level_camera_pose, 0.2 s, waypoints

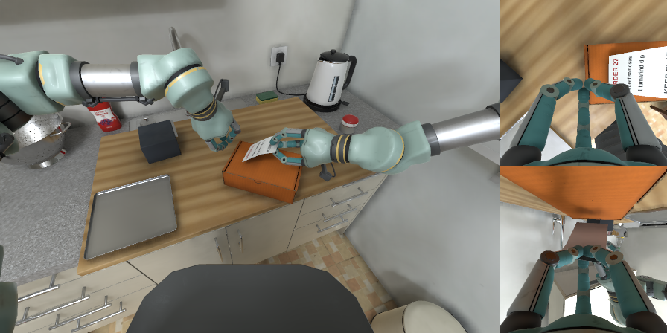R 69 349 399, -75 40 53, -66 -38 -65, 0, tips 0 -8 146, 6 3 146, -8 4 147. L -69 358 433, 17 89 42, 97 -23 9, 4, tips 0 10 146, 8 -5 147, -9 -5 146. Base. Head 0 47. Camera 525, 0 73 68, 100 0 0
R517587350425540553434462435000t500500500i500500500m500500500 L483589358517589542597477509004t500500500i500500500m500500500 B500500500 E500500

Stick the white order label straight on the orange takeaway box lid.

R518590350t500505498i493497496m508496496 Li499500500 E499500
